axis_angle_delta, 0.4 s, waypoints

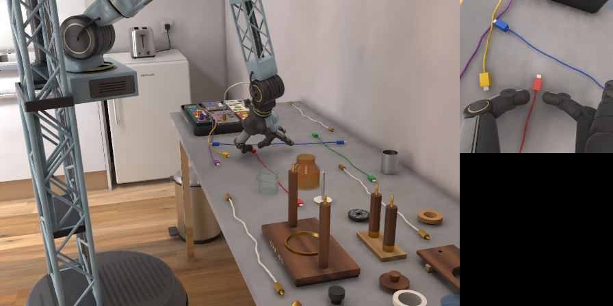R 547 -190 22, 11 50 -86, 99 -4 10, 20, tips 0 -23 158, 30 125 157, 0 21 160, -30 125 156. Base. Camera -250 -1659 599, 41 85 -33, 90 -44 -3

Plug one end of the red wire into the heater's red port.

position: -0.1 0.0 -1.8; rotation: -1.00 0.01 -0.08 0.5; gripper: 2.0; thumb: 0.0 0.0 0.0; index: 0.0 0.0 0.0; middle: 0.0 0.0 0.0; ring: 0.0 0.0 0.0
base: 0.0 0.0 0.0
